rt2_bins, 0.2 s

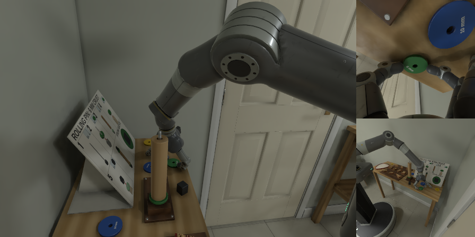R 701 38 11, 8 -28 -96, 99 15 4, 48, tips 0 -38 161, 30 119 161, 0 33 160, -30 119 162. Camera 193 526 526, 65 -64 -41, -69 -73 5

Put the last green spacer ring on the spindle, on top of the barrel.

0 128 128 128 128 128 128 200 128 129 125 128 124 131 128 128 128 128 123 132
